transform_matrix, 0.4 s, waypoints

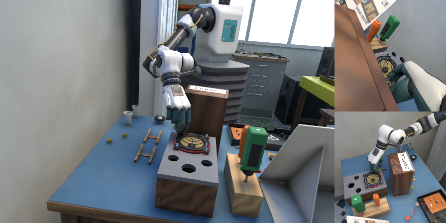R 504 -497 139, 0 0 -100, 100 -8 0, 4, tips 14 39 122, 25 62 126, 5 54 123, -10 40 60, -21 40 54. Base. Camera 1092 -833 456, -84 41 -36, 41 91 7
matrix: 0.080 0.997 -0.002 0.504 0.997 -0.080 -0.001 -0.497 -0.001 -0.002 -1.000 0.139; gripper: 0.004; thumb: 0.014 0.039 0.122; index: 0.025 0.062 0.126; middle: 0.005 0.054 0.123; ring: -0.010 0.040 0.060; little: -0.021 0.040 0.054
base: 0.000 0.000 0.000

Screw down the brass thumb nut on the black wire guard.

matrix: 0.327 0.945 -0.003 0.505 0.945 -0.327 0.000 -0.497 -0.001 -0.002 -1.000 0.141; gripper: 0.000; thumb: 0.018 0.042 0.122; index: 0.022 0.055 0.123; middle: 0.006 0.061 0.124; ring: -0.010 0.041 0.057; little: -0.021 0.041 0.052
